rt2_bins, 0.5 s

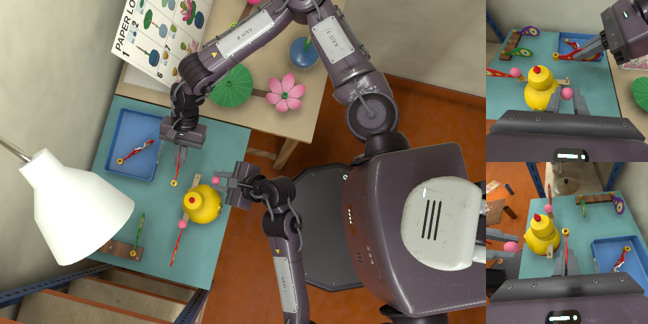R 504 -259 115, 29 63 -72, 91 -41 1, 2. L 415 -191 123, 67 -31 -67, -42 -91 0, 23. Base. Camera 365 -63 1320, -2 -14 -99, -99 17 0

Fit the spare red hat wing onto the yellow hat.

0 94 114 128 128 128 128 255 128 128 128 128 128 128 213 128 128 128
